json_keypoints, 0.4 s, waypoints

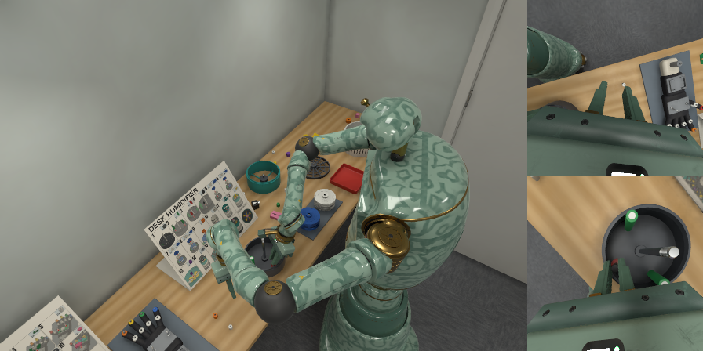R 395 113 77, 27 22 -94, 66 -75 1, 13. L 434 334 214, -22 25 -94, 74 67 1, 28. Base. Camera 132 837 1251, 26 -67 -69, -95 -30 -6
{"right": {"points": [362.4, 86.2, 189.2, 384.2, 125.0, 76.5, 405.6, 100.4, 76.9]}, "left": {"points": [461.1, 303.3, 327.2, 452.0, 350.1, 214.4, 416.3, 317.5, 214.2]}, "base": [0.0, 0.0, 0.000]}

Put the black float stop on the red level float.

{"right": {"points": [362.4, 87.2, 181.4, 388.2, 120.4, 68.6, 401.6, 105.0, 68.9]}, "left": {"points": [461.7, 302.9, 327.4, 452.2, 349.6, 214.7, 416.5, 316.9, 214.5]}}
